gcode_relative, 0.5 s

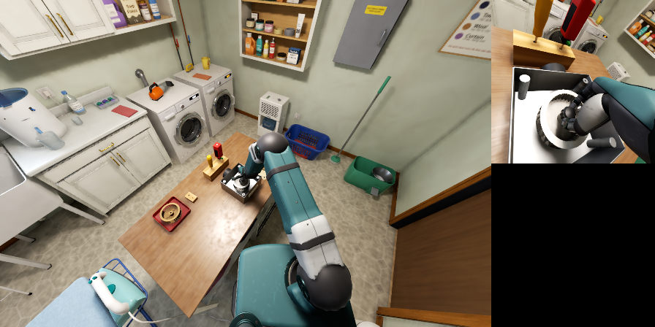R 591 239 78, -10 11 -99, 98 20 -8, 11, tips 14 28 124, 15 65 124, 7 44 66. Base. Camera 17 178 955, 63 4 -78, 6 -100 0

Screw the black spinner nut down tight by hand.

G91 G1 X-1.8 Y-3.5 Z-1.7 A31.8 B5.7 C-33.4 S0.0
M100 (thumb) -0.7 -7.8 3.2
M100 (index) -1.2 8.3 4.6
M100 (middle) 0.1 1.1 -2.1
